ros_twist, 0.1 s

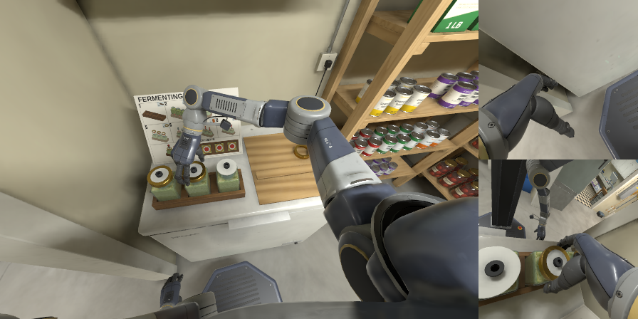R 466 51 1002, 1 3 -100, -79 62 1, 90, tips 14 -6 124, 23 99 126, 6 100 125, -10 40 66, -22 39 60. L 172 236 521, 0 0 -100, -100 1 0, 96, tips 15 12 123, 21 -106 124, 4 -106 125, -13 -107 122, -28 -104 102. Base. Head -14 52. Camera 107 -19 1483, 60 -15 -79, -25 -97 0

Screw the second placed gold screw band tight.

right_twist: {linear: {x: 0.000, y: 0.007, z: 0.004}, angular: {x: -0.01, y: 0.01, z: 1.61}}
right_gripper: {position: 0.090}
right_thumb: {thumb_x: 0.000, thumb_y: 0.000, thumb_z: 0.000}
right_index: {index_x: 0.000, index_y: 0.000, index_z: 0.000}
right_middle: {middle_x: 0.000, middle_y: 0.000, middle_z: 0.000}
right_ring: {ring_x: 0.000, ring_y: 0.000, ring_z: 0.000}
right_little: {little_x: 0.000, little_y: 0.000, little_z: 0.000}
left_twist: {linear: {x: 0.000, y: 0.000, z: 0.000}, angular: {x: 0.00, y: 0.00, z: 0.00}}
left_gripper: {position: 0.096}
left_thumb: {thumb_x: 0.000, thumb_y: 0.000, thumb_z: 0.000}
left_index: {index_x: 0.000, index_y: 0.000, index_z: 0.000}
left_middle: {middle_x: 0.000, middle_y: 0.000, middle_z: 0.000}
left_ring: {ring_x: 0.000, ring_y: 0.000, ring_z: 0.000}
left_little: {little_x: 0.000, little_y: 0.000, little_z: 0.000}
cmd_vel: {linear: {x: 0.000, y: 0.000}, angular: {z: 0.00}}
head: {pan: 0.00, tilt: 0.00}
